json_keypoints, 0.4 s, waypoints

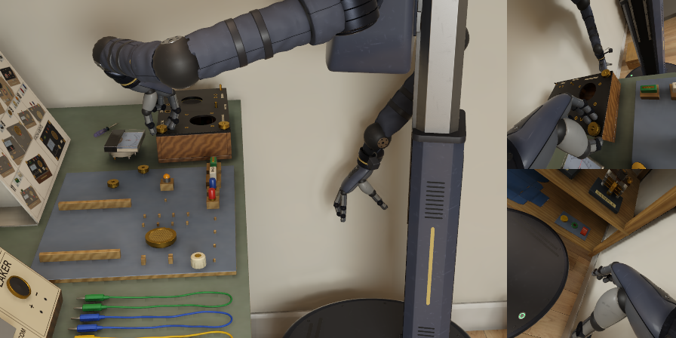R 70 -264 533, -33 -3 -94, 94 7 -33, 96, tips 15 -12 123, 21 106 124, 4 106 125, -13 107 122, -28 104 102. L 503 83 911, 0 0 -100, 59 81 0, 31, tips 15 -24 125, 23 -70 125, 6 -70 125, -10 -40 66, -22 -39 60. Base. Camera -96 1771 1658, 20 -88 -44, -98 -21 -4
{"right": {"points": [110.3, -261.0, 646.0, 15.9, -268.6, 552.3, 124.9, -259.9, 513.5], "thumb": [15.0, -12.1, 123.1], "index": [21.1, 105.7, 124.2], "middle": [4.0, 106.3, 125.3], "ring": [-12.5, 106.7, 121.6], "little": [-28.1, 104.4, 102.2]}, "left": {"points": [503.4, 82.8, 1030.7, 518.0, 103.6, 910.7, 488.1, 62.7, 910.7], "thumb": [14.7, -23.9, 124.7], "index": [23.4, -69.5, 125.4], "middle": [6.1, -69.6, 125.1], "ring": [-10.3, -40.2, 66.0], "little": [-21.7, -39.1, 59.9]}, "base": [0.0, 0.0, 0.000]}

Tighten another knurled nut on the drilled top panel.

{"right": {"points": [110.2, -261.6, 646.3, 15.9, -269.0, 552.4, 124.9, -260.1, 513.8], "thumb": [14.9, -12.0, 123.1], "index": [21.1, 105.6, 124.3], "ring": [-12.6, 106.7, 121.6]}, "left": {"points": [503.2, 82.6, 1030.4, 509.8, 92.5, 910.4, 495.9, 73.5, 910.4], "thumb": [14.7, -36.9, 124.7], "index": [23.4, -57.0, 125.5], "middle": [6.1, -57.0, 125.2], "ring": [-10.3, -41.0, 65.2], "little": [-21.1, -39.1, 59.4]}, "base": [0.0, 0.0, 0.001]}
